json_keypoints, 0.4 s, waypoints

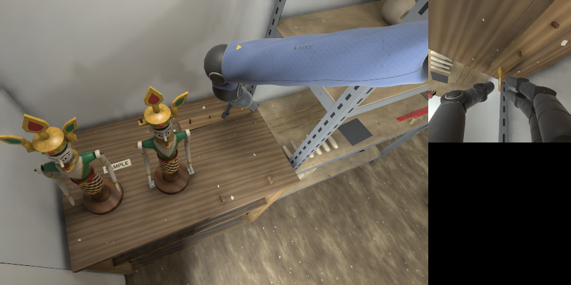R 987 -408 88, 30 -53 -79, 86 50 -1, 21, tips 0 -22 177, 15 21 178, -15 21 178. Base. Camera 531 5 801, 41 -29 -87, -44 -89 9
{"arm": {"points": [951.0, -344.7, 183.5, 969.5, -418.4, 88.5, 1004.5, -398.0, 88.1], "thumb": [0.0, -22.2, 176.8], "index": [15.2, 20.7, 178.4], "middle": [-15.2, 21.0, 178.3]}, "base": [0.0, 0.0, 0.000]}

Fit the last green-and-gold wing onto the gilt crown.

{"arm": {"points": [965.7, -369.7, 148.3, 984.7, -443.1, 53.1, 1019.6, -422.5, 52.7], "thumb": [0.0, -22.3, 176.8], "middle": [-15.2, 20.7, 178.2]}, "base": [0.0, 0.1, 0.000]}
